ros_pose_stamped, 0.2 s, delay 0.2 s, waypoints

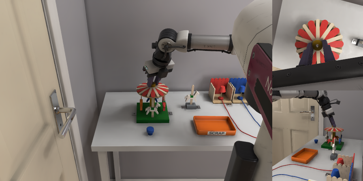R 696 407 960, 31 27 -91, 67 -75 0, 25. Camera -132 267 1383, 85 22 -48, 24 -97 -2
pose: {position: {x: 0.6962, y: 0.4072, z: 0.9600}, orientation: {x: -0.913, y: -0.349, z: -0.198, w: 0.074}}
gripper: {position: 0.0249}

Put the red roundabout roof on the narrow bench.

pose: {position: {x: 0.6961, y: 0.4073, z: 1.0000}, orientation: {x: -0.915, y: -0.347, z: -0.194, w: 0.075}}
gripper: {position: 0.0000}
